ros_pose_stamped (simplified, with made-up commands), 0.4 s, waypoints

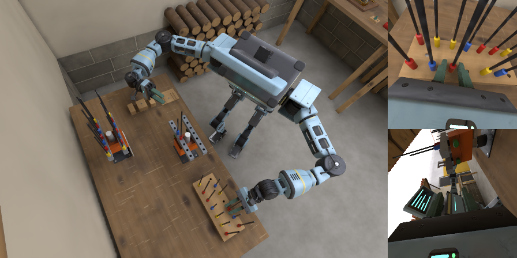R 493 -322 938, -7 100 0, 0 0 -100, 44. L 687 283 805, 73 -38 -57, -47 -89 0, 26. Base. Camera 948 181 1876, -40 -25 -88, -63 78 7
right_pose: {position: {x: 0.4926, y: -0.3215, z: 0.9375}, orientation: {x: -0.706, y: -0.022, z: 0.025, w: 0.708}}
right_gripper: {position: 0.0440}
left_pose: {position: {x: 0.6872, y: 0.2834, z: 0.8050}, orientation: {x: 0.859, y: -0.213, z: 0.452, w: 0.110}}
left_gripper: {position: 0.0265}
base: {forward: 0.0000, left: 0.0000, turn_left: 0.000}

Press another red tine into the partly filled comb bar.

right_pose: {position: {x: 0.4924, y: -0.3215, z: 0.9377}, orientation: {x: -0.706, y: -0.022, z: 0.025, w: 0.708}}
left_pose: {position: {x: 0.6870, y: 0.2833, z: 0.8055}, orientation: {x: 0.859, y: -0.213, z: 0.452, w: 0.110}}
left_gripper: {position: 0.0005}
